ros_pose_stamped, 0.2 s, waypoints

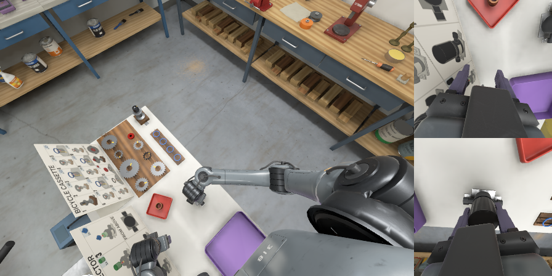R 303 -55 881, 0 0 -100, 96 28 0, 56. L 253 179 957, 0 0 -100, -38 -92 0, 60. Base. Camera 203 -40 1806, 30 -27 -92, -68 -74 0
right_pose: {position: {x: 0.3030, y: -0.0553, z: 0.8811}, orientation: {x: -0.599, y: -0.801, z: -0.002, w: 0.001}}
right_gripper: {position: 0.0555}
left_pose: {position: {x: 0.2528, y: 0.1789, z: 0.9570}, orientation: {x: -0.981, y: 0.195, z: 0.002, w: 0.000}}
left_gripper: {position: 0.0604}
base: {forward: 0.0000, left: 0.0000, turn_left: 0.000}

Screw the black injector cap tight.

right_pose: {position: {x: 0.3030, y: -0.0565, z: 0.8815}, orientation: {x: -0.761, y: -0.649, z: -0.003, w: 0.000}}
right_gripper: {position: 0.0435}
left_pose: {position: {x: 0.2536, y: 0.1780, z: 0.9572}, orientation: {x: -0.982, y: 0.190, z: 0.000, w: 0.001}}
base: {forward: 0.0004, left: -0.0005, turn_left: -0.001}
